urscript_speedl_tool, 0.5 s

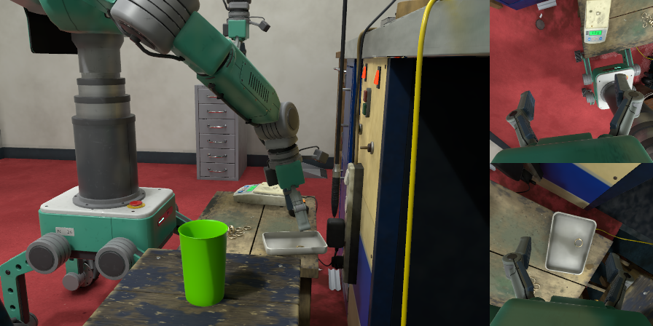R 114 333 874, 23 97 2, 10 0 -100, 111. L -17 23 1344, 0 100 0, -16 0 -99, 116. Camera 779, 0 23 97, 100 0 0

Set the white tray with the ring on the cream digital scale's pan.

speedl(in_tool([-0.007, -0.002, 0.015, 0.00, 0.01, 0.01]), a=5) # right
rq_move(12) # right
speedl(in_tool([0.000, 0.000, 0.000, 0.00, 0.00, 0.00]), a=5) # left
rq_move(0) # left
